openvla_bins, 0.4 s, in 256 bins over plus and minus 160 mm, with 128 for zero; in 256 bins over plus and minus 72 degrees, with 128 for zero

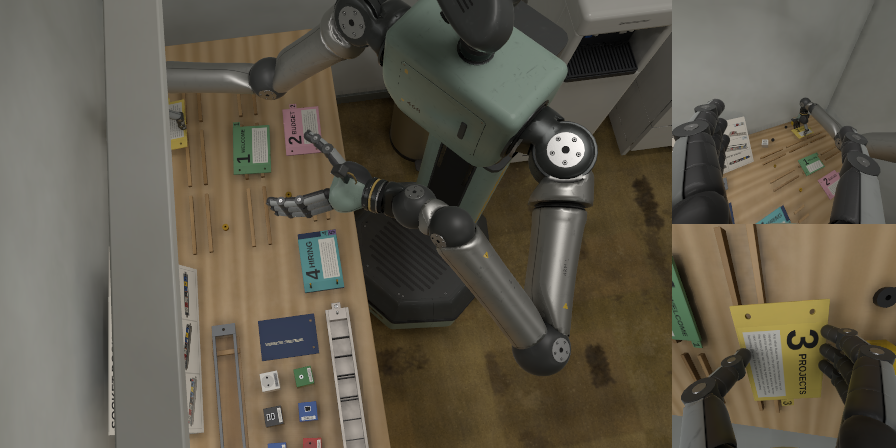R -471 -261 1872, 16 32 93, -98 19 10, 80, tips 0 -48 145, 23 49 147, 0 49 147, -23 49 147. L -74 -95 1239, -89 -28 36, 38 -88 27, 126, tips 0 76 145, 23 -74 147, 0 -74 147, -23 -74 147. Base. Camera 1758, -1 -33 -94

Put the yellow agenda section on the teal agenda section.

128 128 128 128 128 128 132 128 128 128 128 128 128 128 128 128 128 128 128 128 128 128 128 128 128 255 128 128 128 128 128 128 128 128 128 128 128 128 128 129 128
